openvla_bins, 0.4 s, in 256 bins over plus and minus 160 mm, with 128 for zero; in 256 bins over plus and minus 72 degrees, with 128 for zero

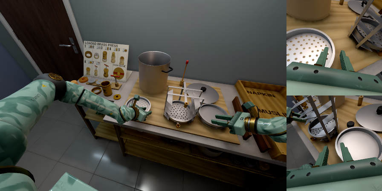R 372 121 582, -53 1 85, 76 -44 48, 36. L 24 94 706, 58 2 82, 72 47 -52, 36. Base. Camera 1411, 0 -73 -68

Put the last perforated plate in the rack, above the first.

128 128 128 128 128 128 82 129 132 134 128 127 129 0 128 128 128
